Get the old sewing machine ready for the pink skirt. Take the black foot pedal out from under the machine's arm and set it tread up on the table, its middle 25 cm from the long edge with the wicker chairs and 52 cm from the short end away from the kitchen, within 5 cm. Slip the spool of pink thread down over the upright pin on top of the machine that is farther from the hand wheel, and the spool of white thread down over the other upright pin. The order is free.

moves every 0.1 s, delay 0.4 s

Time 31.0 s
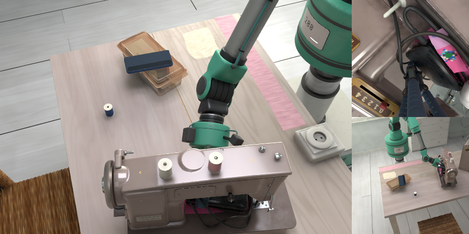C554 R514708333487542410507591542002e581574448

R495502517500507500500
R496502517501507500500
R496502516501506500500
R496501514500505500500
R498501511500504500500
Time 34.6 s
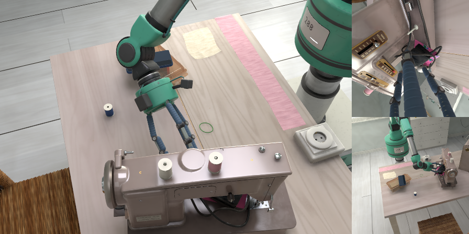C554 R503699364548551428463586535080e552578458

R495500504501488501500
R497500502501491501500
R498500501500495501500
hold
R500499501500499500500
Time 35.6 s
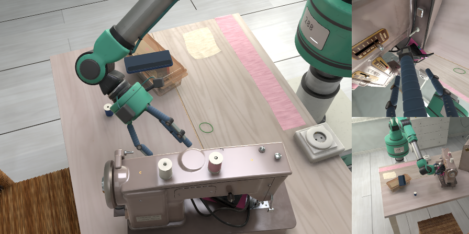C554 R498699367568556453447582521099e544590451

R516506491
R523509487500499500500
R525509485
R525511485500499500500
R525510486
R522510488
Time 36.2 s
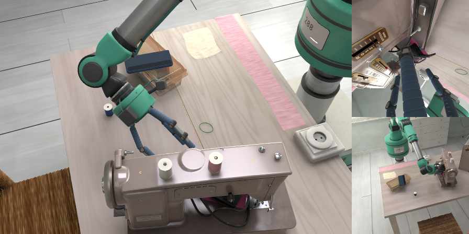C554 R502701364568556453448582521099e546589449

R520510489500500500497
R518510490
R517510491
R515509493
R512507495500499499500
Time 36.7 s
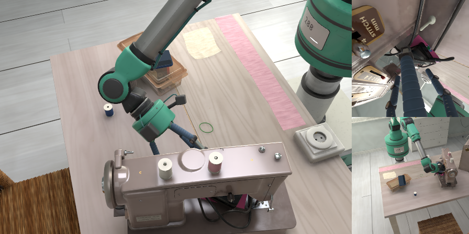C554 R514707357569556453447582521099e551589444

R508503496
R505502498500498499463
hold
hold
Re503504502
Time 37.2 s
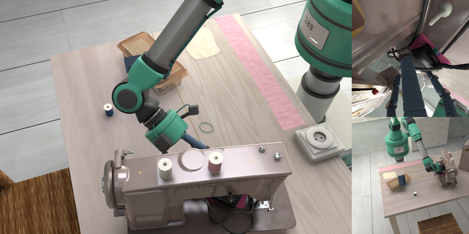C554 R521711353568556453447582521097e553589442

hold
hold
hold
hold
hold
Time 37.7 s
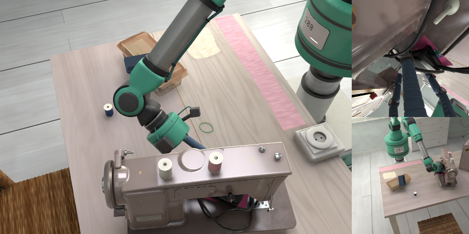C554 R522712353569556454447582520083e554590442

hold
hold
hold
hold
hold
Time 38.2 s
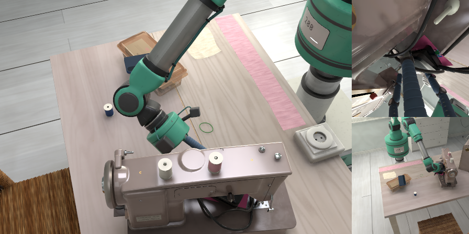C554 R522712353569556454447582520083e554590442

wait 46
R498491503
R495483507
R485482518
R476489529
R469493537
R466493540
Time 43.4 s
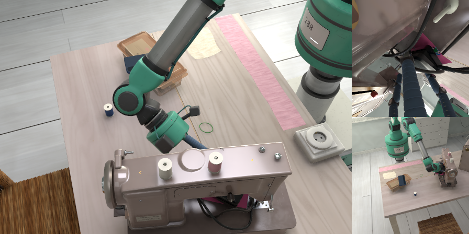C554 R521709354569556454447582520083e554588443

R464497539
R464503538
R465507534
R465511530
R465516526
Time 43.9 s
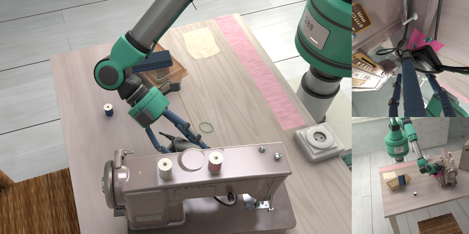C554 R505705373569556454447582520083e546588453

R466520524
R467522521500501500500
R467523519
R471522517
R475519514
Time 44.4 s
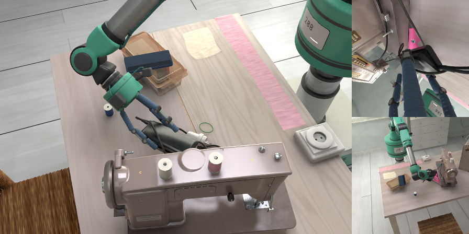C554 R486712389569556454447582520083e535601461

R483512510
R489507506
hold
R498500501
hold
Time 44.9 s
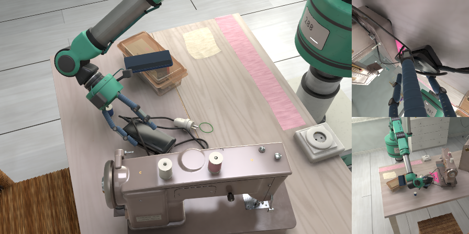C554 R472723397569556454447583520083e527618465

hold
hold
hold
hold
hold
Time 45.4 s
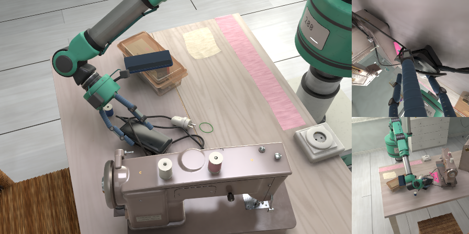C554 R471724398569556454447582521083e526620466

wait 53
R500503500
R500507500
R500510500
R500509501
R501509501
R500507501
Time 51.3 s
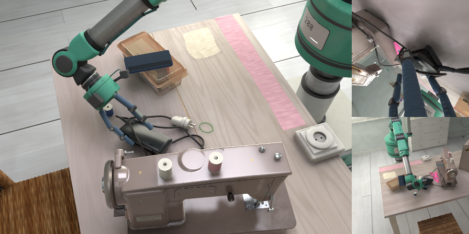C554 R471725398569556454447582521083e526621465

hold
hold
R501501500
hold
hold
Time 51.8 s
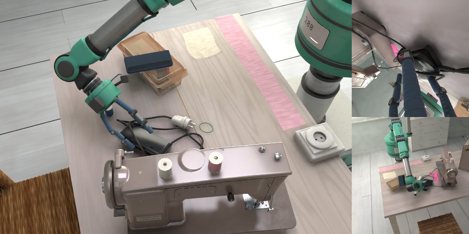C554 R471730398569555453448583520083e525625466

hold
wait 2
R501495500502500504522e509489499
R500489500504500509500
R500480500506500513500
R499475500508500514517
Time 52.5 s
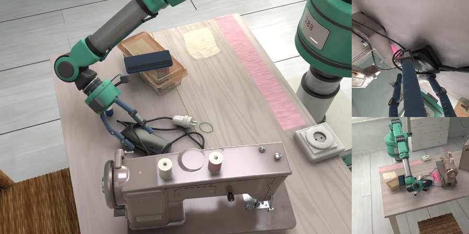C554 R471730398569555453448583520083e525625466

R502474499509500516500
R505474497509500517488
R508473495509500518500
R510474494509500518481
R512475493509500518500
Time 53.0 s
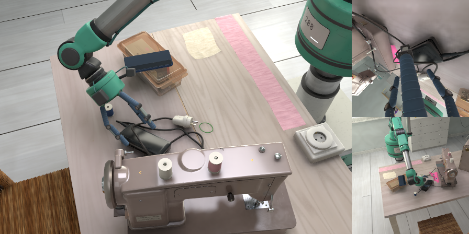C554 R471721398555573459432567529106e535602464

R513475493509500518493
R515478492509500517500
R519483491509500516497
R530492489507500512500
R542500486504500507496
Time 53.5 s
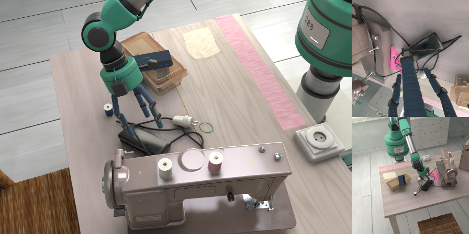C554 R477707394527592471415536538079e555572461

R549508485503500504500
R549511485502500503500
R544511487501500502500
R536510490501500501500
R525506493501500501500
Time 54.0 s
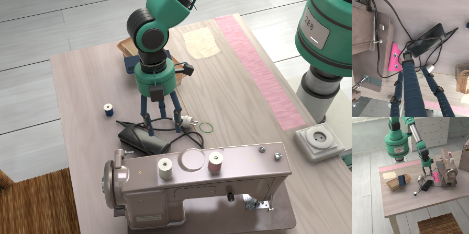C554 R494705388508598481410515541072e576557457

R516504495501500500497
R509502498500500500500
hold
hold
hold
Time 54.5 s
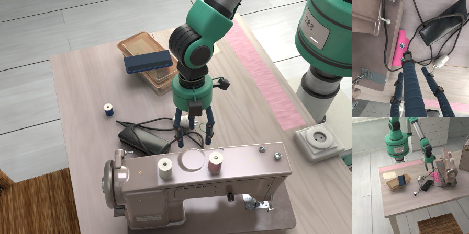C554 R511709383504599484410511541072e585554455

hold
R500499500
hold
hold
R499505493502502500489
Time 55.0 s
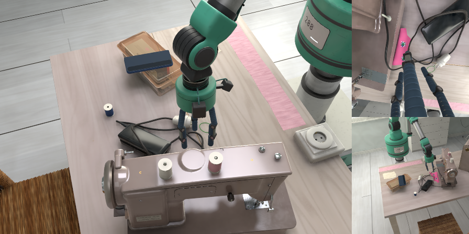C554 R512709383504598483410511541069e586554455

R498511484505503500466
R497520475509505500500
R497524473510506500464
R499530478507504500500
R500532486
R500533494500501501500
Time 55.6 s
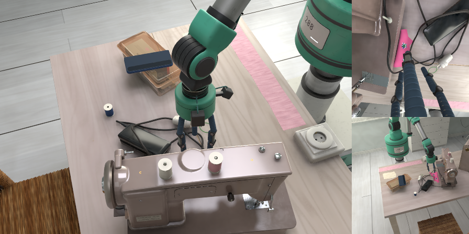C554 R511714377504599490411508546069e583559448

R500533497
R501528499
R501521500
R501515500
R501513501499500500467
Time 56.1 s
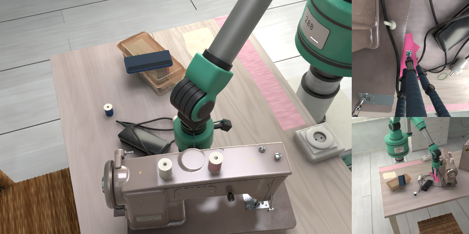C554 R511731369504600497414505550033e577572437

R501508500
R500508500
hold
R501508501
hold
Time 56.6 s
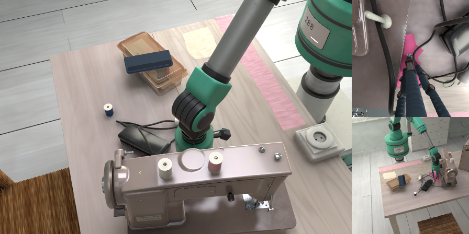C554 R511738369504600497414505550033e576576435

hold
hold
hold
R503498498
R506490498499499500517
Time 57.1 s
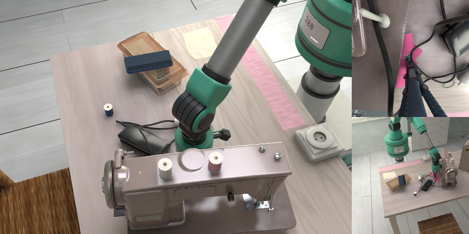C554 R511738370504600497414505550002e576576435

R509483499500498501500
R510480501500497502531
R509483502500497502500
R507490502500497502500
R504502501
R501513500
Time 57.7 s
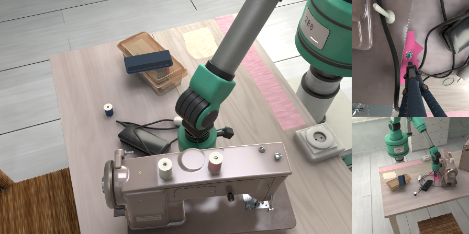C554 R514734369502600497413504548002e579571437

R500518500
R500516500
R501512500
R500510499500500500467
R500508500
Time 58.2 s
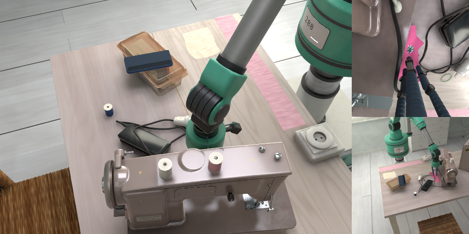C554 R516734370500600497411502545033e581571436

R500506501
hold
R500504500
hold
hold
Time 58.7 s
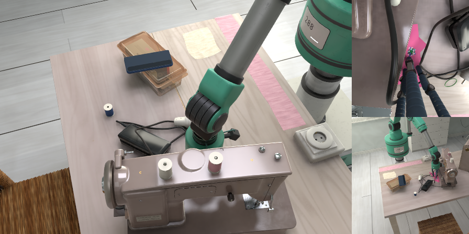C554 R516739369500600497411502546033e579574435

Re503503504
hold
hold
hold
R501492501499500499500
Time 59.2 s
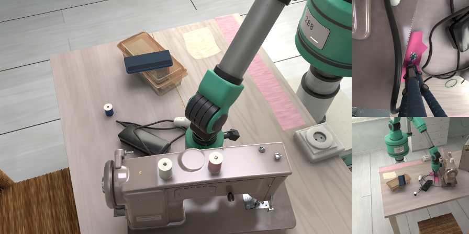C554 R516739369500600497411502546004e579574435

R501481502498500498500
R500466502496501497500
R500457502495501496500
R501454500494501495500e507474520
R503457497493501494500e506478519
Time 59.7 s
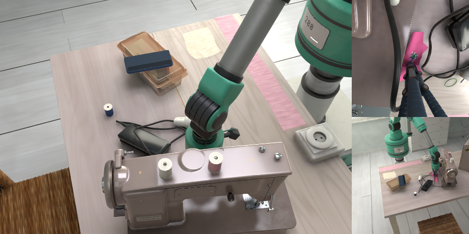C554 R517736370501600495411503545004e580572437

R504467495491502492500e501485518
R504474493487502490500e496492517
R506482491485503488500
R505482489484503488500
R506484489485503489500
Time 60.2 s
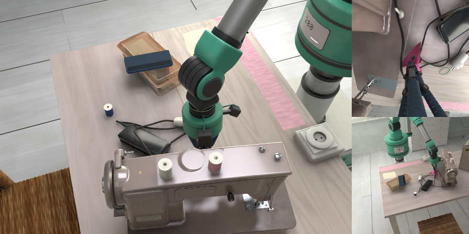C554 R517714369509598482413517547004e584559447

R506487488485503489500
R506490487485503489500
R505493486485502490500
R506499484488502492500
R507504480491502494500
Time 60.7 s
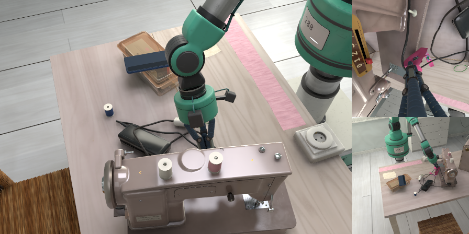C554 R520706364526587457422544543004e580560454

R507511476494501496500
R506518476495501497500
R505521477496501498500
R505520481497501498500
R504515485
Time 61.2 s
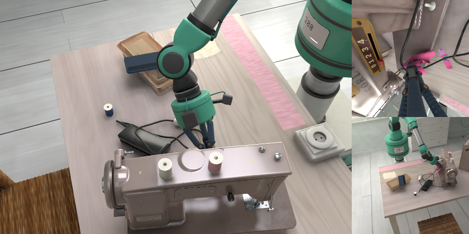C554 R523706354534574442430561536004e576568453

R503510490498500499522
R502504494
hold
hold
hold
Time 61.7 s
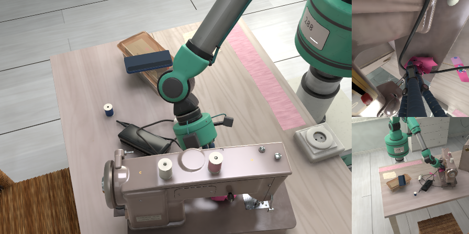C554 R525715345536570438432565533004e573577447

hold
hold
hold
hold
hold
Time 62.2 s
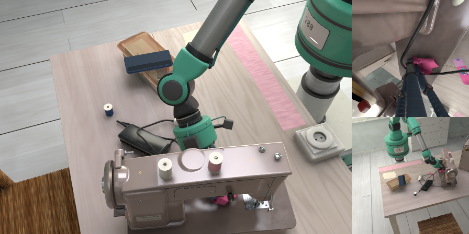C554 R525716344537569438432566533023e573577447

R497493506
R494486514
R490478522
R489476526501500501504
R490480528503499503500
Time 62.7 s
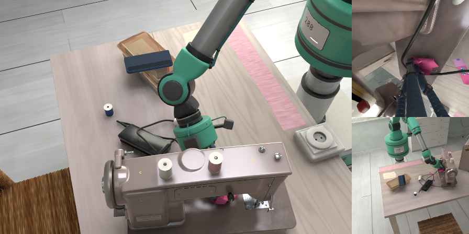C554 R525715345536569438432565533023e573577447

R494487528506498505513
R497496527510497507500
R499500526512497510516
R502503525514496511500
R502505525514496512508
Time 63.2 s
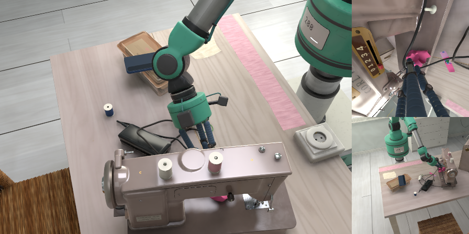C554 R520705359534573441429561535029e575567456

R502505525514496512500
R503505525514496512507
R502504524514496511500
R501504523513496510503
R501504518511497509500
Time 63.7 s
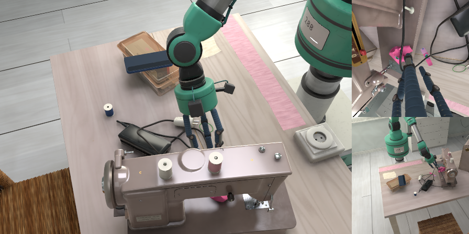C554 R521707372521589461417538541055e583556457

R501503514508498507500
R500501509506499505500
R500501506504499503500
hold
R500500501501500500503
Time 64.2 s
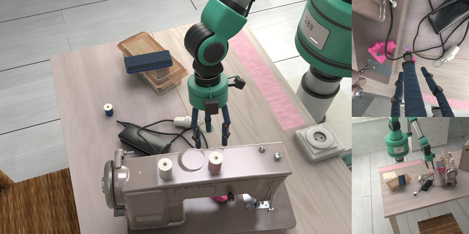C554 R522709383507598479410515542068e590550457

R500499500
R500499500500500500503
hold
hold
hold
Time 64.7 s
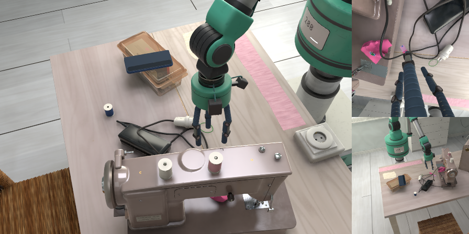C554 R522710385505598483410511541072e590549456

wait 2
R504503498502503500492
R509506496504506500478
R514511494506509500500
R518514493507512501464
R518517494508514500500
R516519494508513500496
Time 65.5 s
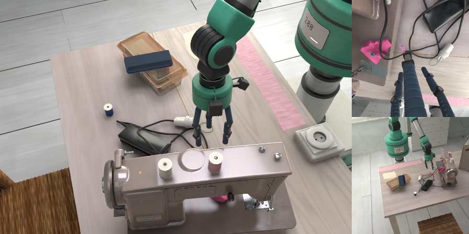C554 R524711384504599486412510546071e591549455

R512524496505508500500
R509529496502504500500
R505532498
R501533499
R500528501
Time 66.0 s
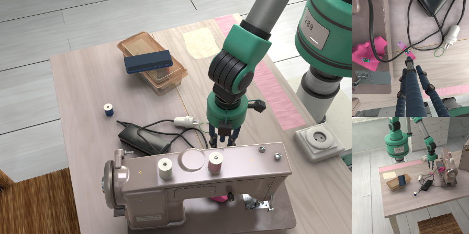C554 R532721381502600498423503564034e592554445

R500522501
R500516500
R500512500500500501466
R500507500
R501504501
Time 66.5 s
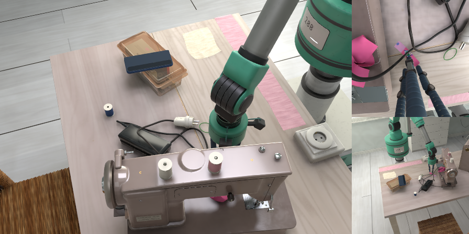C554 R533736380502600499424503565034e587563440

R501504501
hold
hold
hold
hold
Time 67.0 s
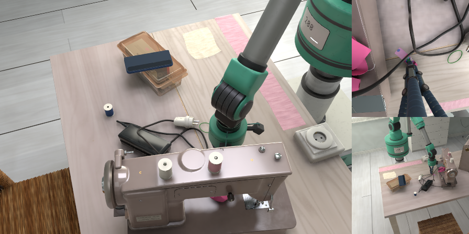C554 R533740380501600499424502565003e587566439

R501491501499502498500
R501479501498505497500
R501464501496509497500
R501455500496511496500
R498452497496513495500
R492455494495514494500
R488465491495515493500
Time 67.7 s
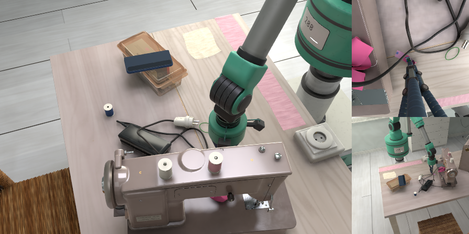C554 R533732380504600495429506570003e588560443

R486476489494516493500
R483485486494517493500
R480486484493517494500
R479488483493517494500
R477489482493517494500
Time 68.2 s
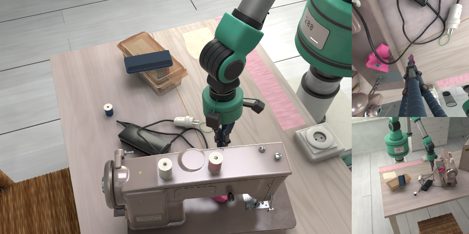C554 R529711377511598484451519585003e589550450

R476489482493517494500
R477490482493517495500
R478490483494516495500
R479490484494515495500
R482492487495513496500
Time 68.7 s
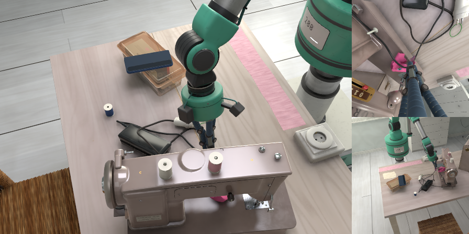C554 R517705368515594469482534592003e582552451

R488495491496510497500
R492495493497506498500
R495497496498504499500
R498499498
hold
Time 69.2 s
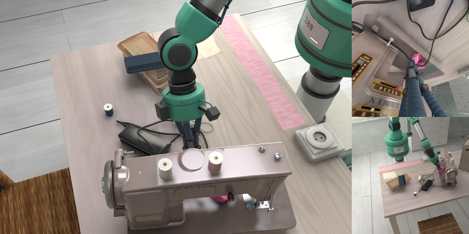C554 R508701360513589457509542590003e578554451

hold
hold
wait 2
R496502492499501502500
R493506484499501505500
R497513481499501506500
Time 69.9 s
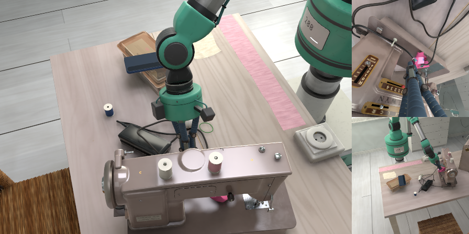C554 R506700359512588455512544589003e577554452

R505517484499502505500
R514519491
R521520497499501502500
R523518501
R523515502
R523514501
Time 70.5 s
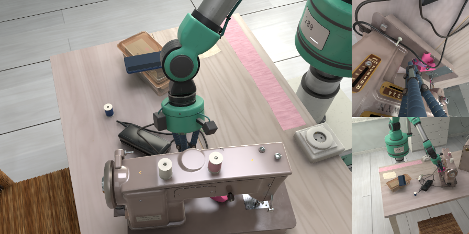C554 R506706352505588454511546588003e579558447

R522512501
R517509501
R512506501500499499521
R507502500
hold
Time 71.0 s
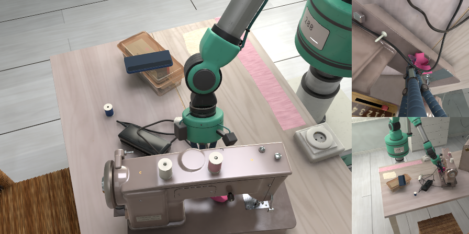C554 R518715352504588453511546588003e584559446

hold
hold
hold
hold
hold
